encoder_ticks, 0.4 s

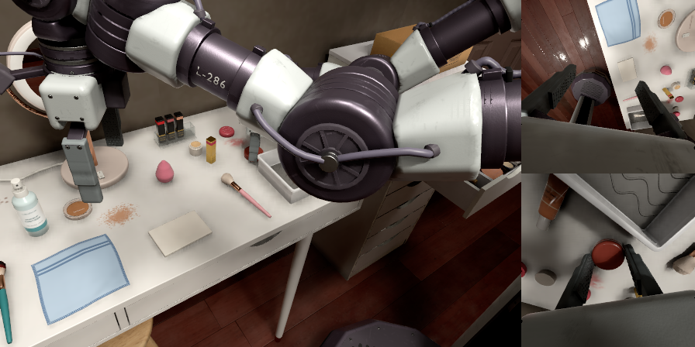R joints 39 -3 24 48 68 -72 90, 540 -329 764, 0 0 -100, -8 100 0, 52. L joints 60 -8 -10 51 11 -112 16, 678 103 1037, 0 0 -100, 24 -97 0, 104. Torso joints 828. Camera 434 435 1359, 8 -75 -65, -98 -18 9
2490,2017,2322,2594,2825,1230,3077,52,2736,1955,1939,2633,2170,770,2230,104,828

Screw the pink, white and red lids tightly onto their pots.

2489,2016,2325,2594,2821,1232,3078,64,2734,1955,1939,2635,2170,770,2230,104,829
